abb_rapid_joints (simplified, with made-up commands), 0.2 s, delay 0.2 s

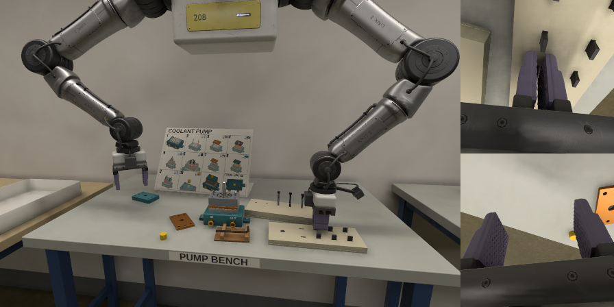R joints 18 62 -98 118 12 -56 52, 119 -301 990, 0 0 -100, -57 82 0, 72. L joints 28 48 -113 97 15 -45 2, 150 285 896, 0 0 -100, 100 -4 0, 7. Torso joints 708. Base. Camera 817 111 1240, -97 -13 -21, -13 99 -1
T_ROB_R: MoveAbsJ [17.8,62.2,-98.3,118.1,12.4,-55.6,52.1], v10, fine, tool0;
T_ROB_R: g_MoveTo 71.8;
T_ROB_L: MoveAbsJ [28.5,48.1,-112.9,97.2,15.4,-44.7,1.9], v10, fine, tool0;
T_ROB_L: g_MoveTo 6.6;
Set_torso [708.1];
Set_base [0.0,0.0,0.0];

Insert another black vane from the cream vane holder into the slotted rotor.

T_ROB_L: MoveAbsJ [28.7,48.5,-112.9,98.1,15.4,-45.2,1.9], v20, fine, tool0;
T_ROB_L: g_MoveTo 0.0;
Set_base [0.0,0.1,0.0];
